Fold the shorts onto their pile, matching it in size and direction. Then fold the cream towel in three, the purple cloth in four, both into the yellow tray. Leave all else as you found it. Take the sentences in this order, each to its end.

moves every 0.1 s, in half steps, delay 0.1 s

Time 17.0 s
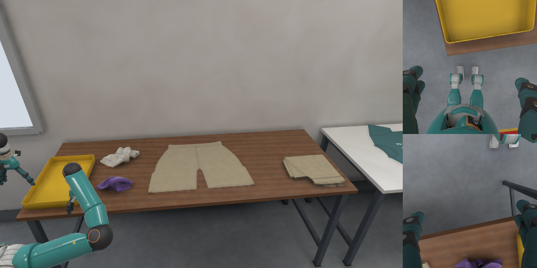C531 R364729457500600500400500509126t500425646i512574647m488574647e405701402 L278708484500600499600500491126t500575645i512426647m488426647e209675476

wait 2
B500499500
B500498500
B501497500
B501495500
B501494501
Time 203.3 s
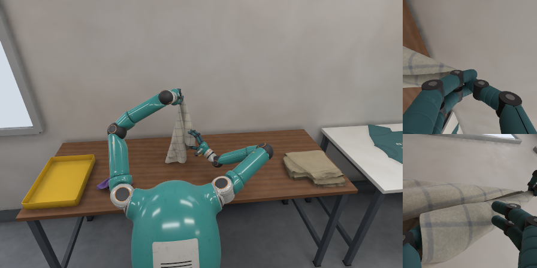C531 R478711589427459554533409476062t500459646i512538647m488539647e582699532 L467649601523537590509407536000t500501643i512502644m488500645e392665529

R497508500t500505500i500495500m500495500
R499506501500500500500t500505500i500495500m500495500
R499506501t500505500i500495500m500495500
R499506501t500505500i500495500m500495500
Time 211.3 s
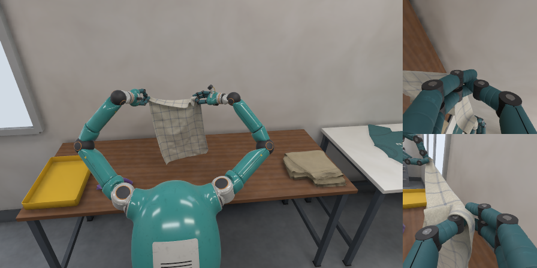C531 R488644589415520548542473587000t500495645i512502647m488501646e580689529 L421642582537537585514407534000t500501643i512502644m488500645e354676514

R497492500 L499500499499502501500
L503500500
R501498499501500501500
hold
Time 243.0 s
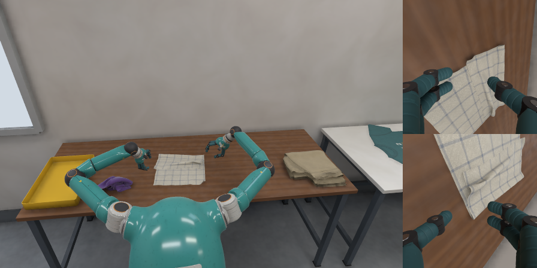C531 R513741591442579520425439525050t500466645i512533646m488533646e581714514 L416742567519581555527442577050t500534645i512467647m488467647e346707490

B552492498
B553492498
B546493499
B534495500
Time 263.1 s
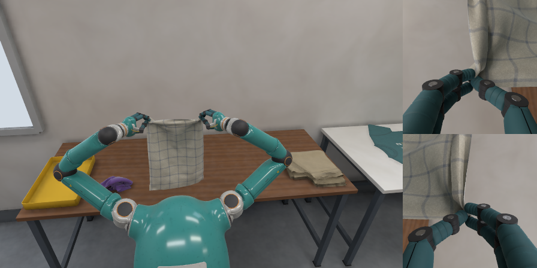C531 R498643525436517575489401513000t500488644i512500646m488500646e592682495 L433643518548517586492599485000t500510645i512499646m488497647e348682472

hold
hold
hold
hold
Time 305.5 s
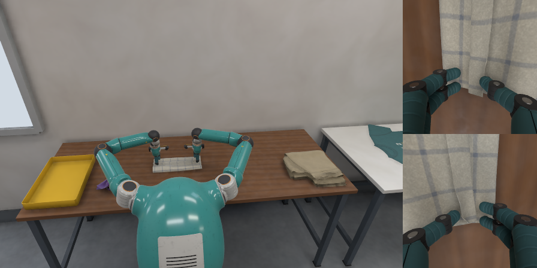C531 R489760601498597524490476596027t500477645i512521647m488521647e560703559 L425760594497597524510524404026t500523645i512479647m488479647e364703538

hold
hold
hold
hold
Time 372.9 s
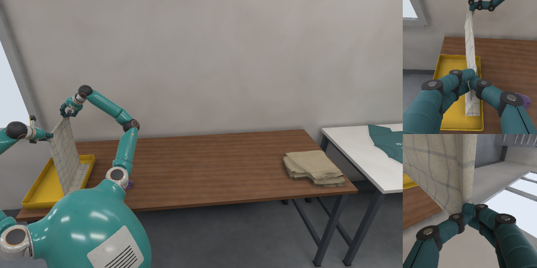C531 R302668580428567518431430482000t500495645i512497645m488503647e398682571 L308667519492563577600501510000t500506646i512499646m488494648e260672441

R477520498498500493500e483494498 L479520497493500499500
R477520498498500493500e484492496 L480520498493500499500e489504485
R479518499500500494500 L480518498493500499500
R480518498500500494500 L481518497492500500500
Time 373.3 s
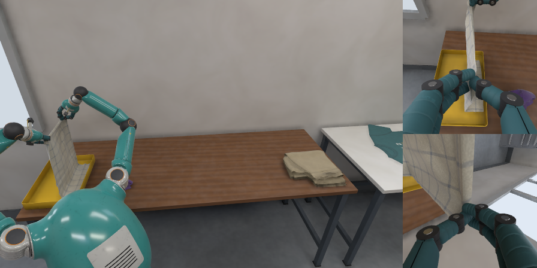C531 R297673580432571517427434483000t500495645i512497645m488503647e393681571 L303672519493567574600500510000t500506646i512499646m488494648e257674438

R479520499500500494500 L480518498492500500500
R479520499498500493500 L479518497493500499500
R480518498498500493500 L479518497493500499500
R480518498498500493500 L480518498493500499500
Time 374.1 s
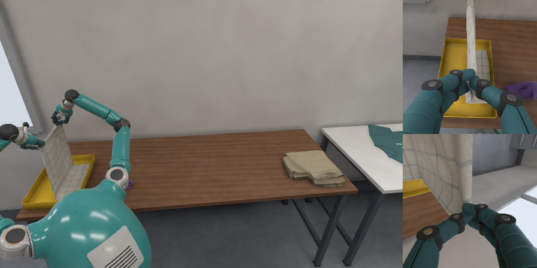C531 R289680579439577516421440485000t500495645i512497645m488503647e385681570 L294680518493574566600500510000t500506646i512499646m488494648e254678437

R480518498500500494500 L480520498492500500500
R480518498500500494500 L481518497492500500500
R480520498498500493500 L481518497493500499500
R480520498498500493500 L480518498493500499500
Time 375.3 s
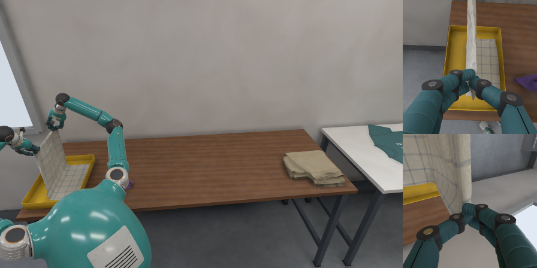C531 R280689578446583514416448486000t500495645i512497645m488503647e374681569 L286688517494581558600501510000t500506646i512499646m488494648e251683435

hold
hold
hold
hold
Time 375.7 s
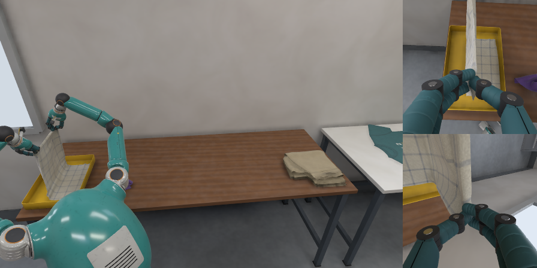C531 R280689578446583514416448486000t500495645i512497645m488503647e374681569 L286688517494581559600501510000t500506646i512499646m488494648e251683435

hold
hold
L499500499499500499500
hold
L500500500
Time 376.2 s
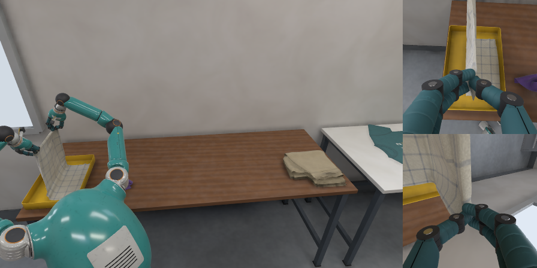C531 R280689578446583514416448486000t500495645i512497645m488503647e374681569 L286688517494581558600500510000t500506646i512499646m488494648e251683435

hold
R501502501 L503502500
R507506498500500497500 L508508500497500500500
R514512497498500493500 L514514502494500500500
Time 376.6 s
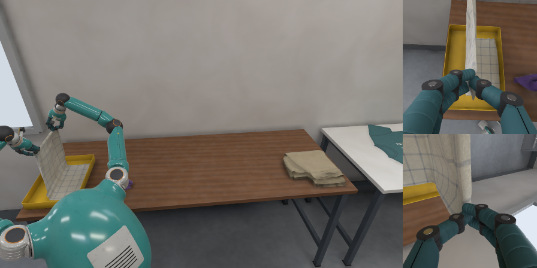C531 R280689578446583514416448486000t500495645i512497645m488503647e375681569 L286688517494581558600500510000t500506646i512499646m488494648e251683435

R517514499498500493500 L519516503493500499500
R518514501497500494500 L519518503493500499500
R518516501497500494500 L517518502493500499500
R518516501498498493500 L519518503493500499500
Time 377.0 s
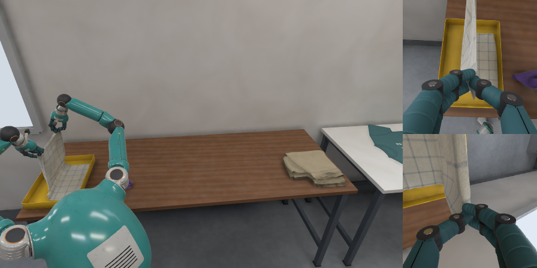C531 R284692578450586513413452487000t500496645i512497645m488503647e376682570 L290692518495584554600500510000t500506646i512500646m488494648e252683438

R516516501498498493500 L519516503493500499500
R517516502498500493500 L517516502493500499500
R517518502498500493500 L517518502493500499500
R517518502500500494500 L519518503493500499500
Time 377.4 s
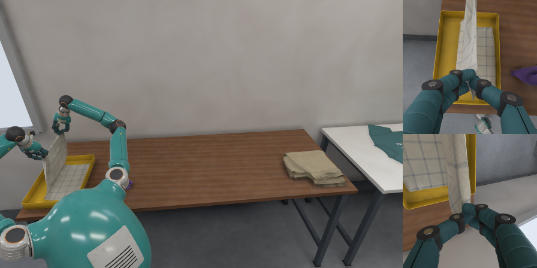C531 R288696578455588511411456487000t500496645i512497645m488504648e378683571 L294696518495587549600500510000t500506646i512500646m488494648e254683441

R517518502500500494500e517498502 L519518503493500499500
R517518502498500493500e514500502 L519518503493500499500
R517516502497500494500 L517518502493500499500
R517520502498500493500 L517518502493500499500
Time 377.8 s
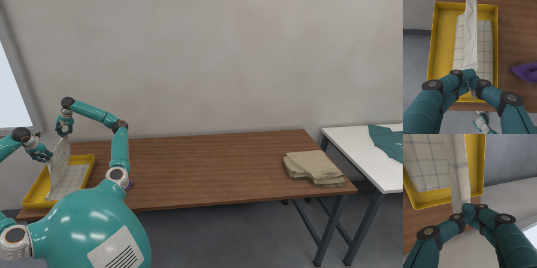C531 R292700578459590510409460488000t500496645i512497645m488504648e381684571 L298700518496589545600500510000t500506646i512500646m488494648e255683445

R517518502498500493500 L519518503494500500500
R517518502498500493500 L519516503494500500500
R518518501498500493500 L517516502493500499500
R517518502498500493500 L517518502493500499500
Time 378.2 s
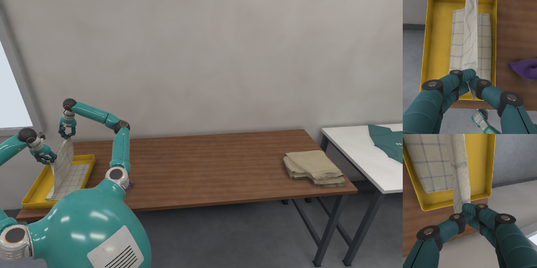C531 R296704579463592509407464488000t500496645i512497645m488504648e383685572 L302704519496591540600500510000t500506646i512500646m488494648e257683448

R517518502 L519518503493500499500
R517518502500500494500 L519518503493500499500
R519516503498500493500 L519518503493500499500
R516516501497500494500 L516516501494500500500
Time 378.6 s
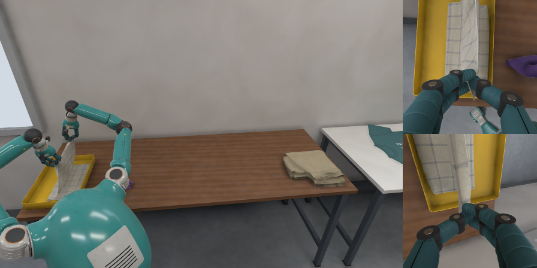C531 R300708579467594509406468488000t500496645i512497645m488504648e386687573 L306708519496594535599500510000t500506646i512500646m488494648e259684451

R510510501498500496500 L510510501
hold
hold
hold
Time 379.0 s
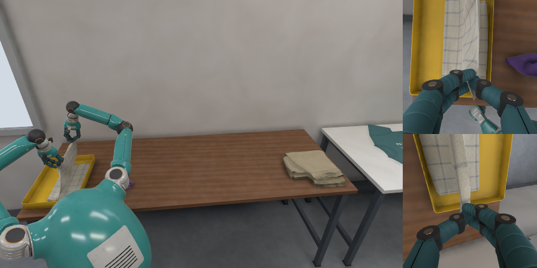C531 R302709579469595508405470489000t500496645i512497645m488504648e387687573 L308710520496594534599500510000t500506646i512500646m488494648e260684453

hold
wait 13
R500490500502500504500 L499488499503500500500
R500480500503500508500 L499478499508500500500
R500474500502500510500 L499472499510500501500
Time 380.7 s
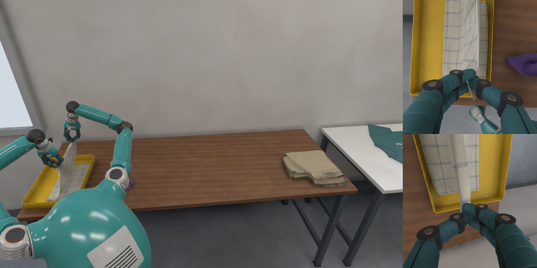C531 R302709579468595508405469489000t500496645i512497645m488504648e387687573 L308709520496594534599500510000t500506646i512500646m488494648e260684453

R500474500502500510500 L499474499510500501500
R500474500502500510500 L500474500510500501500
R499474499503500508500 L499476499510500501500
R500474500503500508500 L499474499510500501500
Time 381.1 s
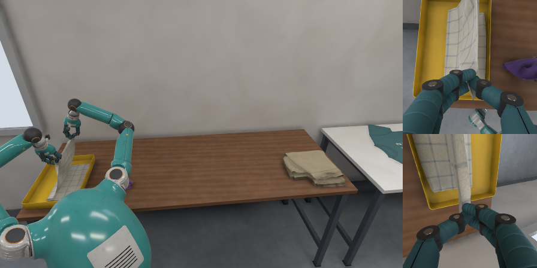C531 R301703579462592510408463488000t500496645i512497645m488504648e389686573 L307703519496591541599500510000t500506646i512500646m488494648e260682451

R500474500502500510500 L499474499510500501500
R500474500500500508500 L499474499508500500500
R500476500502500507500 L499476499508500500500
R499486499 L499486499
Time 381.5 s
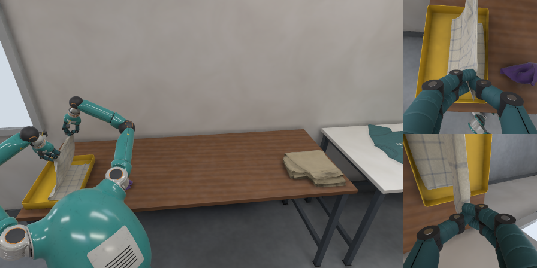C531 R301697579456589511411457488000t500496645i512497645m488504648e391685573 L307697519496588548599499510000t500506646i512500645m488494648e259680448

hold
R500500500 L499500501
hold
L500500500
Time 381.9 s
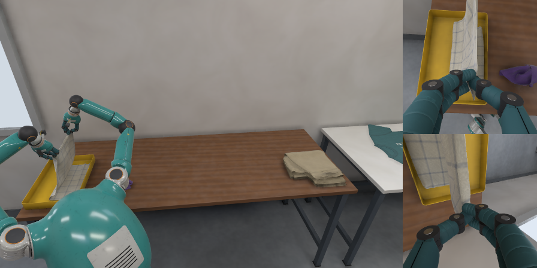C531 R301695579454588512411456487000t500496645i512497645m488504648e391685573 L307695519496587550599499510000t500506646i512500645m488494648e259680448

hold
hold
hold
hold
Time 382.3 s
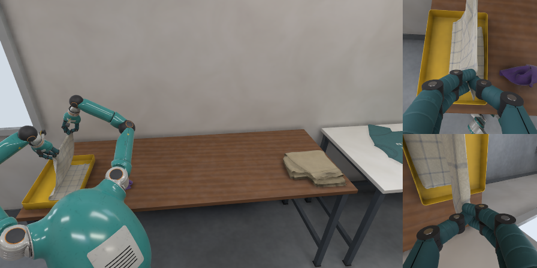C531 R301695579454588512411456487000t500496645i512497645m488504648e391685573 L307695519496587550599499510000t500506646i512500645m488494648e259680448

R511504502e514498499 L510504501499500501500
R521508503500500497500e523498499 L521508503497500500500
R524510503498498496500 L526510505497500500500
R521512503 L523510505496500502500
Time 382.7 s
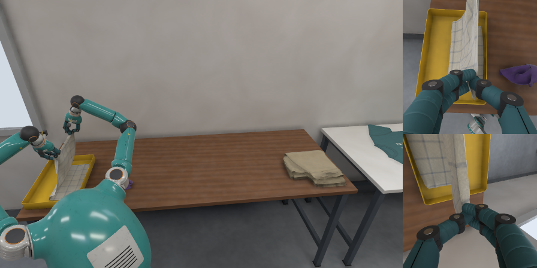C531 R303696579455588512411456487000t500496645i512497645m488504648e393685572 L309696520495587549599500510000t500506646i512500645m488494648e260679449

R520514502498500496500 L521512503494500500500
R520512502498500496500 L521514503
R519512503498500496500 L519514503496500499500
R517514502500500494500 L517514502496500499500
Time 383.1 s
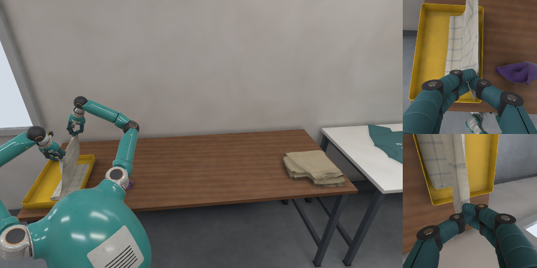C531 R308699580457590510410459487000t500496645i512497645m488504648e397686573 L314699520495589546599500510000t500506646i512500645m488494648e263679452

R517516502500500494500 L517516502494500500500
R514518502498500493500 L514518502493500499500
R514520502498500493500 L513518504493500499500
R511522502498500493500 L513520504492500500500
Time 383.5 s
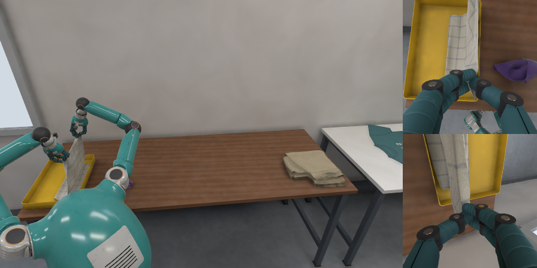C531 R312702580461592510408462488000t500496645i512497645m488504648e399687573 L317702521496590542599500510000t500506646i512500645m488494648e265679455

R511522502498500493500 L513522504492500500500
R513522501497500492500 L513522501493500499500
R510522501497500492500 L510522501491500498500
R508522500498500493500 L509522502491500498500
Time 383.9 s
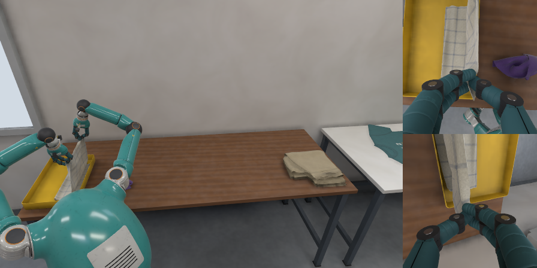C531 R315707581466594508406467488000t500496645i512497645m488504648e400688573 L320707521496593537599501510000t500506646i512500645m488494648e267681458

R507522501498500493500 L509522502493500499500
R509522502498500493500 L510522501493500499500
R507522501500500492500 L509524502490500499500
R507524501498500490500 L507524504490500499500
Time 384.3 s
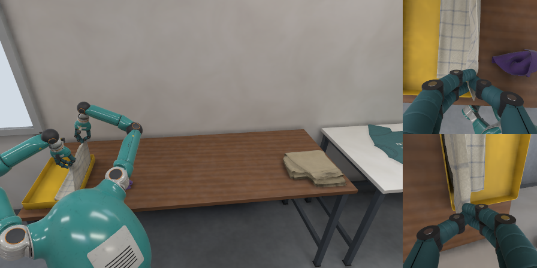C531 R316712581471595507405472489000t500496645i512497645m488504648e401690574 L322712521497595531599500510000t500506646i512500645m488494648e268683461

R506524500497500492500 L509524502492500500500
R506524500498500493500 L507524501493500499500
R504524501498500493500 L504524501491500498500
R501524501497500492500 L501524501490500499500
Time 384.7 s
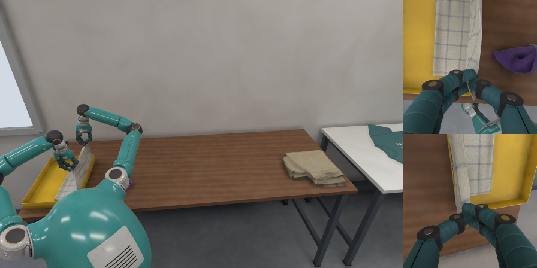C531 R318717581477597506403478489000t500496645i512497645m488504648e400691574 L324717522497597525599500510000t500506646i512500645m488494648e270685464

R499524501498500490500 L500524503490500499500
R497524500500500492500 L499524501490500499500
R496526499498500493500 L496524499493500499500
R494526497497500492500e489498500 L494524500493500499500e499508501
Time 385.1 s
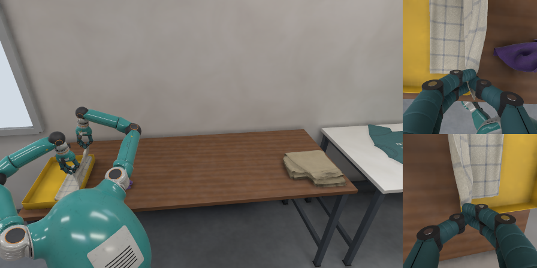C531 R318723581483599504402484489000t500496645i512497645m488504648e398692575 L324723522498598518599500510000t500506646i512500645m488494648e271688466

R493522499497500492500 L493524502490500499500e501500501
R492520500498500493500 L492522500490500499500e500500500
R487520499498500493500 L490520499493500499500e494500495
R483518498500500494500 L484518499494500500500e493500493
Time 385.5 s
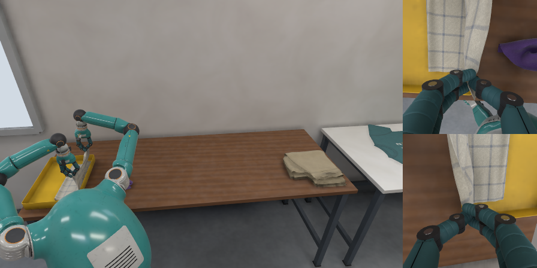C531 R317728581489599502401489490000t500496645i512497645m488504648e395692575 L323728522499599511599500510000t500506646i512500645m488494648e270689466

R480516498500500494500 L480516498494500500500e493500493
R480516498500500494500 L480514498494500497500
R479514497498500493500 L479514499494500497500
R479512497498500493500 L477512498496500496500
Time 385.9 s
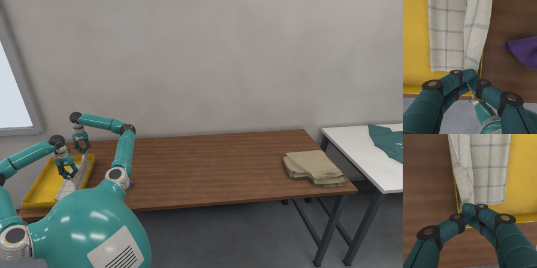C531 R313732581494600502401494490000t500496645i512497645m488504648e389693575 L319731521499600507599500510000t500506646i512500645m488494648e269689465

R477512498500500492500 L479512497496500496500
R477512498500500492500 L479512497497500494500
R476510497500500492500 L477510498497502494500
R479508497501500493500 L477508498497502494500
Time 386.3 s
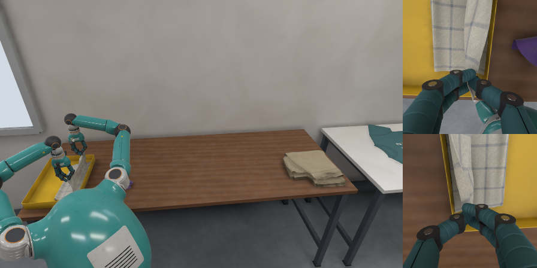C531 R308734580500600501401500490000t500496645i512497645m488504648e381693575 L314734521503600504599497511000t500506646i512500645m488494648e265692463

R486506498501500496500 L486506498
hold
hold
hold
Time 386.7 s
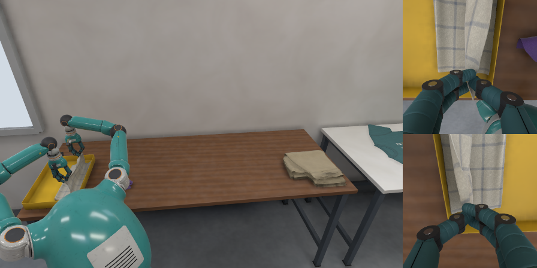C531 R305736580503600501401504490000t500496645i512497645m488504648e377693574 L311735520505600503599495510000t500506646i512500645m488494648e263694462

hold
hold
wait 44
R500482500500500506500 L500482500506498503500
R501462501501500514500 L501464499512498505500
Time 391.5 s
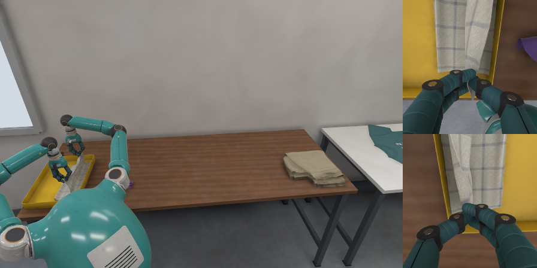C531 R305735580503600501401503490000t500496645i512497645m488504648e377693574 L311735521505600503599495510000t500506646i512500645m488494648e263694462

R503454500502498518500 L503456497513500507500
R503460500504498517500 L503458497513500507500
R503462500504500517500 L501460499514500505500
R503460500502500515500 L501460499514500505500
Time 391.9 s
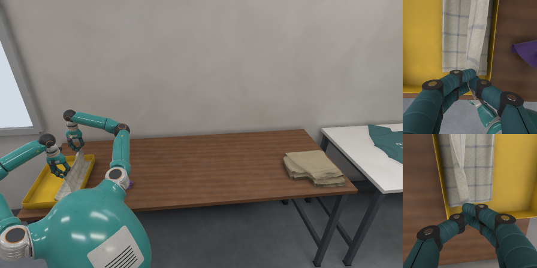C531 R305726580490599503401491489000t500496645i512497645m488504648e382691574 L312726520500599513599498510000t500506646i512500645m488494648e263689459

R501460499502500515500 L501462499513500504500
R500462500502500515500 L500462497513500504500
R494464500502500515500 L494464497513498504500
R490464499502500513500e510486495 L489464498513498504500
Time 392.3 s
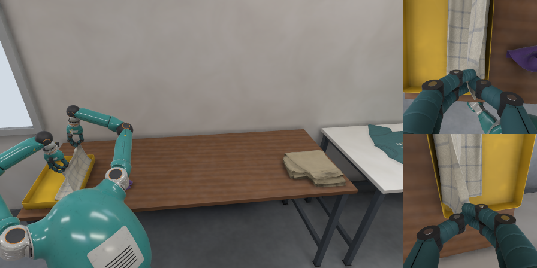C531 R305717580478597505403479489000t500496645i512497645m488504648e387690574 L311718520497597523599500510000t500506646i512500645m488494648e263684456

R486464498503500511500 L484464496513500501500
R480466498503500511500 L480466495513502501500
R476468497503500511500 L476468497513500501500
R476466497502500513500 L474466495513500501500
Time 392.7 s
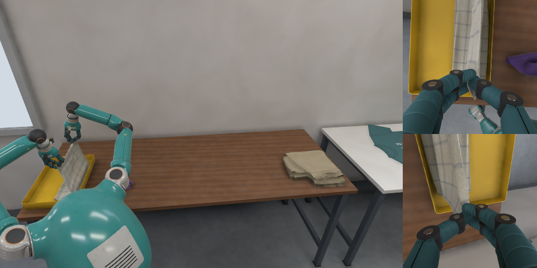C531 R301710579470595507405471488000t500496645i512497645m488504648e387687573 L308710520496594533599500511000t500506646i512501645m488494648e261681452

R476466497502500513500 L473466494513500504500
R476466497505500513500 L473466494513500504500
R476466497505500513500 L476466494513500501500
R477466498502500513500 L476466497513500501500
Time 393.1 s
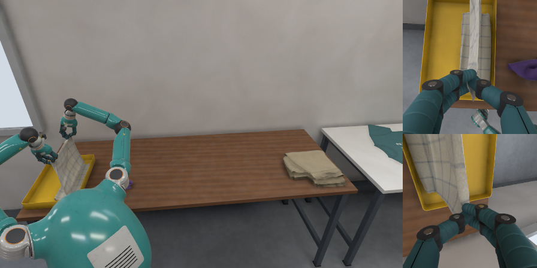C531 R296702579461592510408462487000t500496645i512497645m488504648e384686572 L302702519495591542599501511000t500505646i512501645m488495648e258680446

R482466499502500513500 L480466498514500502500i500516491
R484464499505500513500 L484464496514500502500
R486462498505500513500 L486464495513500501500
R484462496502500513500 L483462495513500501500
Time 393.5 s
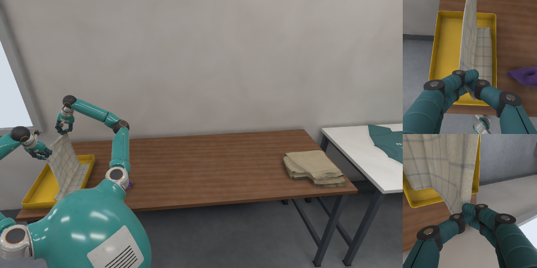C531 R292694578453587512412454486000t500496645i512497645m488504648e383684572 L298695519494586551599500511000t500503645i512504643m488495648e256679441

R483466498502500513500 L481464497514500502500
R483466498505500513500e498486493 L481464497514500502500
R483466498505500513500 L481466497511500502500t500477485e496490478
R480466498502500513500 L480466495511500502500
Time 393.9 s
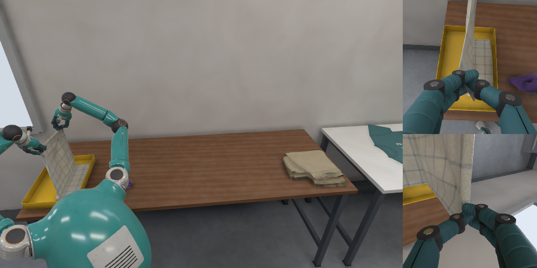C531 R288686578445582514417447485000t500496645i512497645m488504648e382682570 L294686518493580559599500511000t500503644i512504644m488495648e254678437

R477466498502500513500 L479468497513500501500
R477468498503500511500 L477470495513500501500
R477468498503500511500 L474468495513500501500
R480470498503500511500 L477470495511500502500
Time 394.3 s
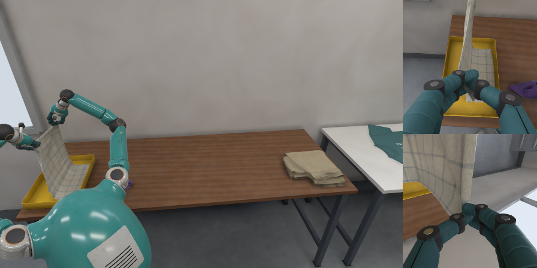C531 R283679578438577515422440484000t500496645i512497645m488504648e379680569 L289679517493574566599500511000t500502644i512504644m488495648e253677432

R487482499 L486482498
L497492500
R500500500
hold
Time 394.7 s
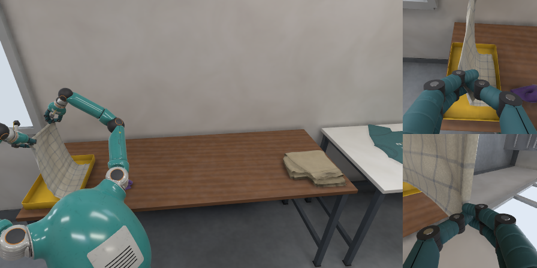C531 R280676577435575516424437483000t500496645i512497645m488504648e377679568 L286676517492572569599500511000t500502644i512504644m488495648e252677430

hold
hold
hold
hold
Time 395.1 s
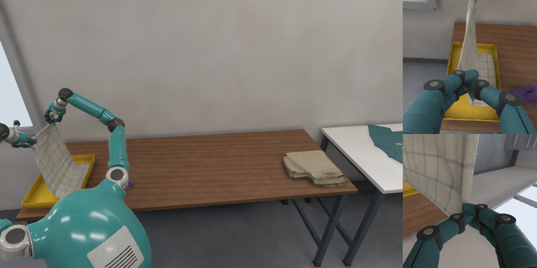C531 R280676577435574516424437483000t500496645i512497645m488504648e378679568 L286676517492572569599501511000t500502644i512504644m488495648e252677430

hold
hold
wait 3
R506510500500502497500 L504510501499500499500
R511520500498502493500 L510520501496500499500
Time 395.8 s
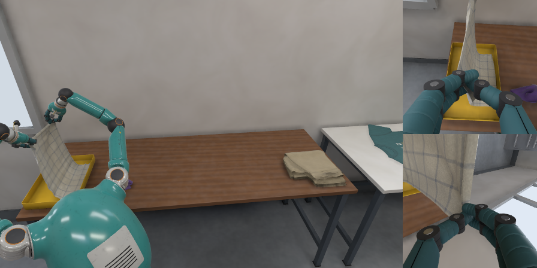C531 R280676577435574516424437483000t500496645i512497645m488504648e378679568 L286676517492572569599501511000t500502644i512504644m488495648e252677430

R513524501498500493500 L513524504493500499500
R513522501498500493500 L514524505490502499500
R516522501497500492500 L516524504491502498500
R516522501497500492500 L516522501493500499500
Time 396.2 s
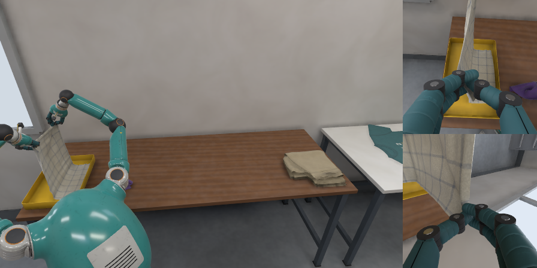C531 R283680577439578515421441485000t500496645i512497645m488504648e379680569 L289681518493575566599500510000t500502644i512504644m488495648e252677432

R516520501498500493500 L517520502493500499500
R517520502498500493500 L519518503493500499500
R520520502498500493500 L519518503493500499500
R518518501498500493500 L519520503492500500500
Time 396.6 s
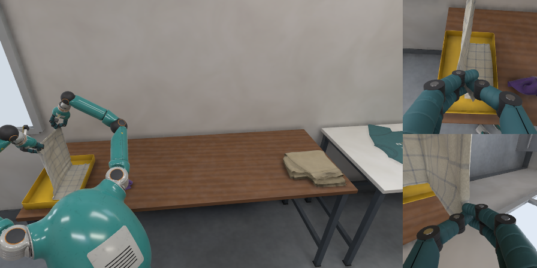C531 R287685577444581514418445486000t500496645i512497645m488504648e381681570 L293685518494579561599500510000t500502644i512504644m488495648e253678435

R517518502498500493500 L519520503492500500500
R517520502498500493500 L519518503493500499500
R520520502498500493500 L520518502493500499500
R520518502498500493500 L520520502493500499500
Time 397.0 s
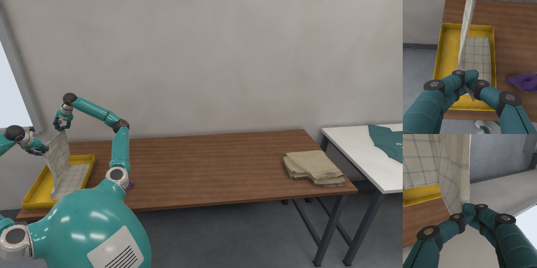C531 R291689578448584513415449486000t500496645i512497645m488504648e383683571 L297689519494582557599500510000t500502644i512504644m488495648e255677438

R517518502498500493500 L519520503493500499500
R517520502498500493500e514502502 L519520503493500499500
R519520503498500493500e517502502 L519520503493500499500
R519518503498500493500e514504502 L519518503493500499500
